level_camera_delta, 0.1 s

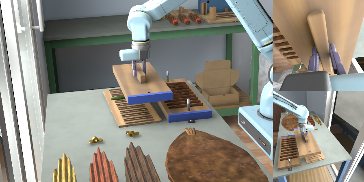R -2 500 1584, 0 100 1, -98 0 -19, 22. Camera 627, -2 34 94, 100 5 0

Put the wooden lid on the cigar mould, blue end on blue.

R552499507500501500489
